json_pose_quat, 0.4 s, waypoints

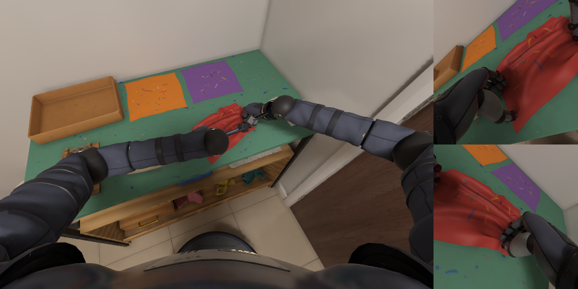R 590 -128 795, -1 5 -100, 88 47 1, 0, tips 14 45 122, 21 53 125, 4 55 124, -12 50 121, -27 52 109. L 488 38 799, 3 -1 -100, -88 -47 -2, 60, tips 15 -9 124, 21 -84 125, 4 -84 125, -12 -85 122, -28 -87 109. Base. Head 0 58. Camera 119 0 1404, 53 0 -85, 0 -100 0
{"right": {"position": [0.590, -0.128, 0.795], "rotation": [0.018, -0.515, -0.857, -0.017], "gripper": 0.000, "thumb": [0.014, 0.045, 0.122], "index": [0.021, 0.053, 0.125], "middle": [0.004, 0.055, 0.124], "ring": [-0.012, 0.050, 0.121], "little": [-0.027, 0.052, 0.109]}, "left": {"position": [0.488, 0.038, 0.799], "rotation": [0.003, -0.856, 0.516, -0.013], "gripper": 0.060, "thumb": [0.015, -0.009, 0.124], "index": [0.021, -0.084, 0.125], "middle": [0.004, -0.084, 0.125], "ring": [-0.012, -0.085, 0.122], "little": [-0.028, -0.087, 0.109]}, "base": [0.000, 0.000, 0.000], "head": [0.002, 1.014]}

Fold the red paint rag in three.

{"right": {"position": [0.590, -0.128, 0.794], "rotation": [0.024, -0.515, -0.857, -0.012], "gripper": 0.001, "thumb": [0.017, 0.049, 0.120], "index": [0.020, 0.049, 0.123], "ring": [-0.012, 0.051, 0.121], "little": [-0.027, 0.053, 0.109]}, "left": {"position": [0.488, 0.038, 0.794], "rotation": [0.000, -0.856, 0.517, -0.018], "gripper": 0.061, "little": [-0.027, -0.086, 0.109]}, "head": [0.003, 1.013]}
